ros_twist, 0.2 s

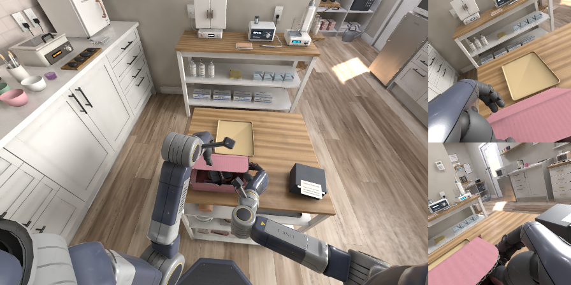R 481 -103 922, 82 28 -49, 41 -89 18, 0, tips 17 40 124, 24 56 126, 7 52 125, -10 43 56, -22 42 51. L 466 43 1017, 7 -21 -97, -100 -8 -6, 49, tips 15 -15 125, 23 -79 125, 6 -79 126, -10 -41 66, -21 -39 60. Base. Head 4 50. Camera 109 4 1511, 64 5 -77, 7 -100 0

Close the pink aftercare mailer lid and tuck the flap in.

right_twist: {linear: {x: 0.000, y: -0.002, z: 0.000}, angular: {x: 0.00, y: 0.00, z: 0.00}}
right_gripper: {position: 0.000}
right_thumb: {thumb_x: -0.005, thumb_y: -0.003, thumb_z: 0.000}
right_index: {index_x: 0.000, index_y: 0.000, index_z: 0.000}
right_middle: {middle_x: -0.003, middle_y: 0.006, middle_z: 0.003}
right_ring: {ring_x: 0.000, ring_y: 0.000, ring_z: 0.000}
right_little: {little_x: 0.000, little_y: 0.000, little_z: 0.000}
left_twist: {linear: {x: 0.036, y: -0.123, z: -0.001}, angular: {x: 0.23, y: 0.23, z: -0.34}}
left_gripper: {position: 0.049}
left_thumb: {thumb_x: 0.000, thumb_y: 0.000, thumb_z: 0.000}
left_index: {index_x: 0.000, index_y: 0.000, index_z: 0.000}
left_middle: {middle_x: 0.000, middle_y: 0.000, middle_z: 0.000}
left_ring: {ring_x: 0.000, ring_y: 0.000, ring_z: 0.000}
left_little: {little_x: 0.000, little_y: 0.000, little_z: 0.000}
cmd_vel: {linear: {x: 0.000, y: 0.000}, angular: {z: 0.00}}
head: {pan: 0.00, tilt: 0.00}
